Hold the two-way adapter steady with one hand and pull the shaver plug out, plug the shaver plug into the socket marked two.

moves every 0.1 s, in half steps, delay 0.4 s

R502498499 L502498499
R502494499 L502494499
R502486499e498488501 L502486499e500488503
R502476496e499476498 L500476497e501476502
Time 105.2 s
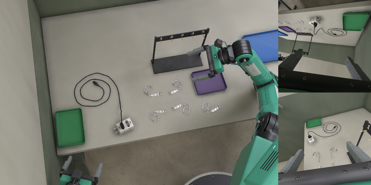C566 R552853436413549491489500599110e650905443 L451866338520550584402503521110e491887231

R502464496e500466497 L502464496e501464502
R503454498e501456502 L502454496e500456503
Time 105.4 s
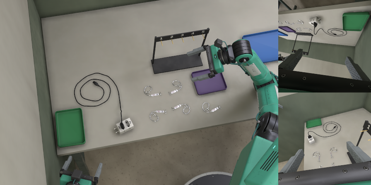C566 R552853436413549491489500599110e650905443 L451866338520550584402503521110e491887231

R502444499e499446508 L502444499e498452504
R502444499e497444510 L502444499e496450505
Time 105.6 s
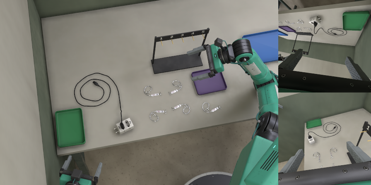C566 R552851436413549491489500599110e650904443 L451864339520550584402503521110e491886231

R502450499e498450504 L502450499e498454504
R503454498e500456500 L502456496e500456503
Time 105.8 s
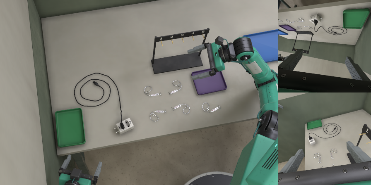C566 R552847436413549491489500599110e650901443 L451860338520550584402503521110e491882231

R502454496e500456500 L503456498e500456503
R500454497e498456501 L502454499e500456503
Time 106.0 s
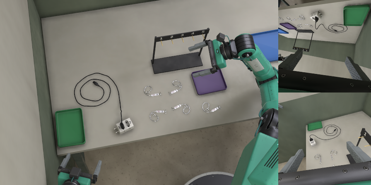C566 R552841436413549491490500599110e650895444 L451854338520550584402503521110e491877231

R502454499e498456501 L502454499e500456503
R502454499e498456501 L500454497e500456503
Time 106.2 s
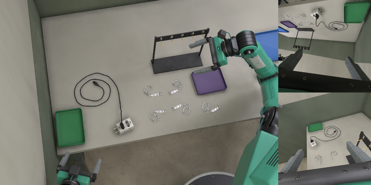C566 R552837436413549491489500599110e650890444 L451849338520550584402503521110e491872232

R502454496e500454500 L502454496e500456503
R502452496e501454502 L502452496e500454503
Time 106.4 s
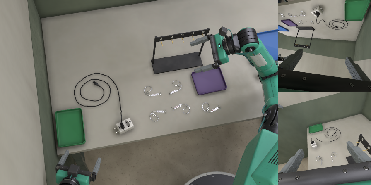C566 R552832436413549491489500599110e650885444 L451844338520550584402503521110e491868232

R503454498e500454500 L503454498e500456503
R502454499e500456500 L502454499e500456503
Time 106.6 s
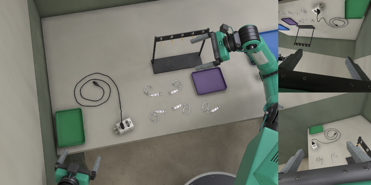C566 R552828436413549491489500599110e650881444 L451841338520550584402503521110e491863232

R502454499e498456501 L502456499e500456503
R502454499e498456501 L502454499e498456501
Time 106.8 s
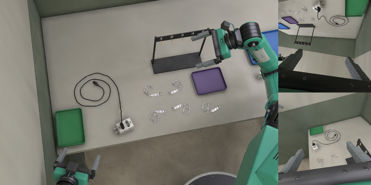C566 R552822436413549491489500599110e650876444 L451835338520550584402503521110e491858232

R502456496e500458500 L500456497e498458501
R502462496e500462497 L502460496e501460502
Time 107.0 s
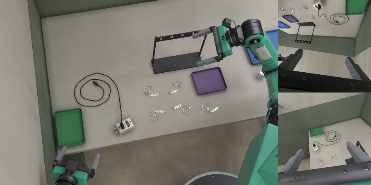C566 R552819436413549491489500599110e650871444 L451831338520550584402503521110e491853232

R502470499e503470490 L502470496e503466500
R502482499e502482493 L502484499e503480500
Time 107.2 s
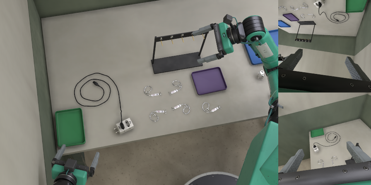C566 R552813436413549491489500599110e650866444 L451825338520550584402503521110e491849232

hold
L502498499
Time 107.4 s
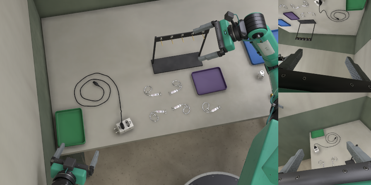C566 R552808436413549491489500599110e650862444 L451821338520550584402503521110e491844231

hold
hold
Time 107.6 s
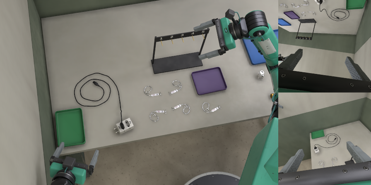C566 R552806436413549491489500599110e650859443 L451818338520550584402503521110e491840231

hold
R493518490500498500500 L512512503498512514497
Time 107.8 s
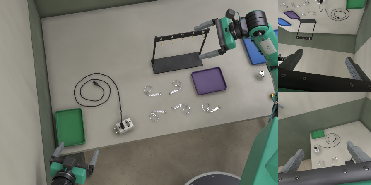C566 R552806436413549491489500599110e650858443 L451818338520550584402503521110e491840231

R481540481500494500495 L526530511497524530491
R469566475500492503500 L539550523497534540500
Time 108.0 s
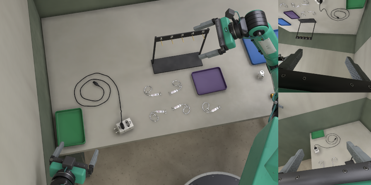C566 R552806436413549491489500599110e650858443 L451818338520550584402503521110e491839231

R460584470500492503496 L549562529494540546494
R457596465500490503500 L554570532494542549500
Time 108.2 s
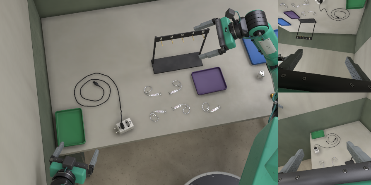C566 R552806436413549491489500599110e650858443 L451818338520550584402502522110e491839231

R457594465500490500497 L554570532494542549494
R457594465500490500500 L550572530494542549500
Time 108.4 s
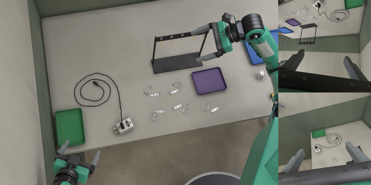C566 R549811434413549489487500599105e650860441 L454823340522554581406490532101e491840232

R455596466501492502497e496544444 L548570532494542552494
R455594466500492503500e493542443 L547570533494542549500
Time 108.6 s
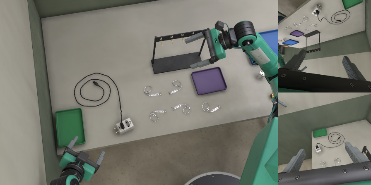C566 R544822431413548486484500599101e651867435 L459830344524560576415475546095e492842234

R455594466498490501497e492536449 L545570534494542549494
R454594464498490501500 L543572535494542549500
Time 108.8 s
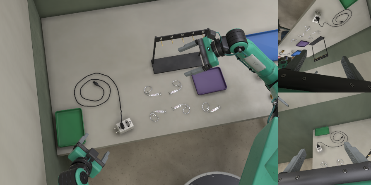C566 R540832428414548482480500598098e651872429 L465838348523566571429462559089e492844236

R454594464500490500496 L542572536494542549493
R455592466501492502500 L539570536494542549500
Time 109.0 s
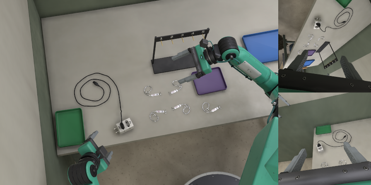C566 R535842424414547480477500597095e651876423 L469845351521572566447451570083e493845238

R454592464500492503497 L537570537495542551494
R454594464498490501500 L535572537495542551500
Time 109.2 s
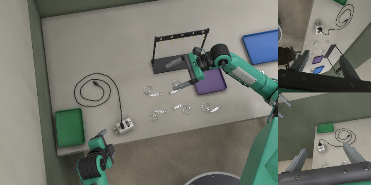C566 R529853421415547476473500596092e651880417 L474853355517577561468445577077e493846240

R452590466500490500497e469520468 L533570538494540549494
R451590467501492502500e463522467 L530572540494540549500
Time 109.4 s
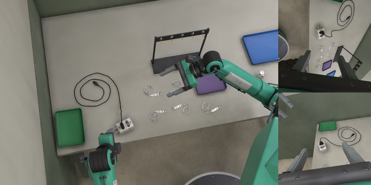C566 R524863417416546473470500595088e650883413 L478861359512581557490444582070e494848243

R449592465500492503497e463520470 L527572540494542549494e503506535
R450590462498490501500e458516477 L521574542494542552500e503504535
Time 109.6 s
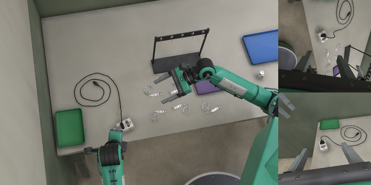C566 R519873414416545470467500594085e649885409 L482869364505584554514446583064e494849245

R448588464500490500497e453512477 L515572544495542551495
R451580467500490500500e451510481 L508568541494542549500
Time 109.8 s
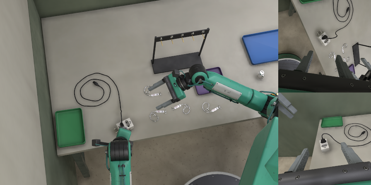C566 R515880411417546468464500593082e646887406 L484875367500585552530450581058e495850249

R455570469501492502500 L501558539496540548500
R463554473501494502500 L495544531495534541500
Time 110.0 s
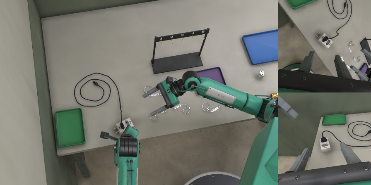C566 R508893407418544464460500592079e643890402 L487885373490586550555463574052e495851252

R474536482500496500500 L494530519497524530500
R487516490 L496514508499512516500
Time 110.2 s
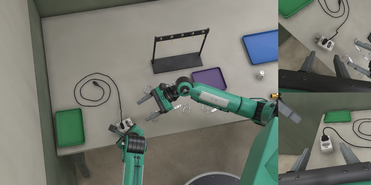C566 R504900404419544462458500591076e638891400 L488891377484585551568473568047e496852256

L501504502501504504497
L502498499500500500497
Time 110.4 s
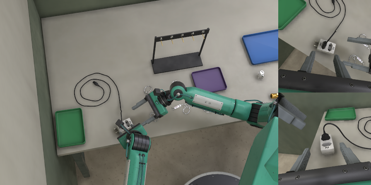C566 R499908401420544459455500589076e633892398 L488898381477582552581488557047e496852260

R502498499
hold
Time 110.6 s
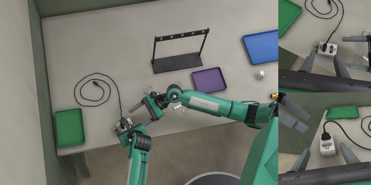C566 R495913399421544458453500588076e630892397 L487902384472580553588500548047e497852262

hold
hold
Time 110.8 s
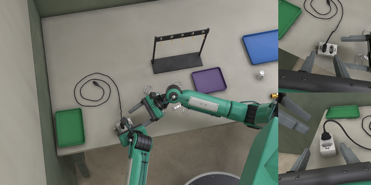C566 R495913398421544458453500588076e629892397 L487902384472580553588500547044e497852262

hold
hold
R503496498 L502496496
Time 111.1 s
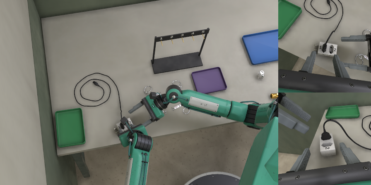C566 R495913398421544458453500588076e629892397 L487902384472580553588500547044e497852262

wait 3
R480514493500500500497 L499510508500500500497
R459532488 L493524518500500500492
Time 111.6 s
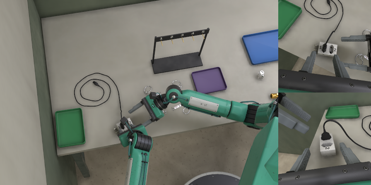C566 R495913398421544458453500588076e629892397 L487902384472580553588500547044e497852262

R450540482 L487538527
R454536482 L484544529501500502496
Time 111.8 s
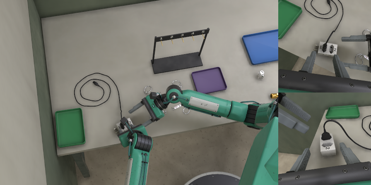C566 R495913398421544458453500588076e630892397 L487902384472580553588500547044e497852262

R464526482503502500500 L487540527503502500500
R477518485503502500460 L491532522
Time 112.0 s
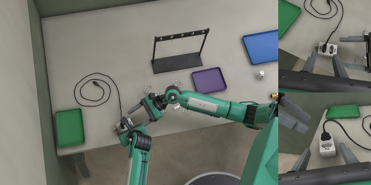C566 R493915398421544458453500588073e628892396 L487903385472580553588500547036e497853262

R490508490502500499460 L493522515
R496502495500500500460 L496516511
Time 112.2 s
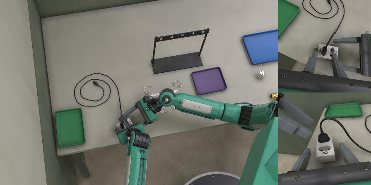C566 R487920396421544458453500588073e623893395 L485908388472580553588500547032e498854265

R502500499500500500490 L496508505
R502498499500500500490 L500502500500500500497
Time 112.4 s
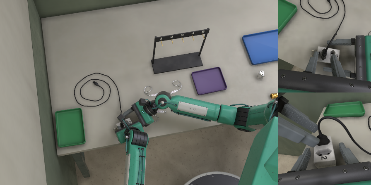C566 R484923394420544459453499589063e619893394 L484912391472579554589500546032e500855269

R502500499502500499490 L502498499500500500497
L502498499500500500471
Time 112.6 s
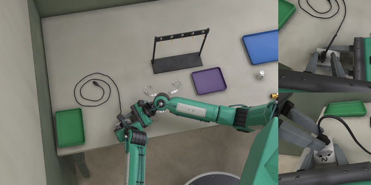C566 R483923394421545458453499588044e617893393 L483915393472579554589499546032e501856271

hold
L504498499
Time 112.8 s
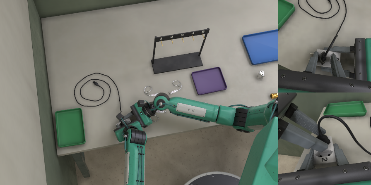C566 R483923394421544458453499588044e617893393 L483915393472579554589500546032e502856272

hold
hold
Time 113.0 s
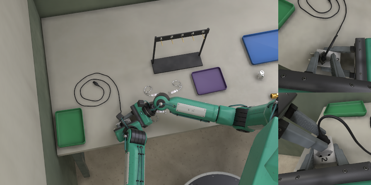C566 R483923394421544459453499589044e617893393 L483915393472579554589500546019e502856272

hold
R500508497e491502492 L504494499
R500516497 L504490499e494492502
R500518497 L504480499e490488500
L504468499e489486498
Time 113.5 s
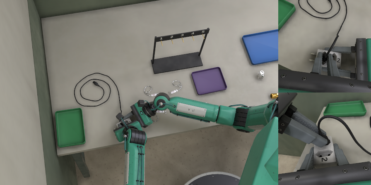C566 R483923394421544459454499589044e617893393 L482915393472579554589500547013e502856272

R500516500 L504458499
R500512500 L503452500
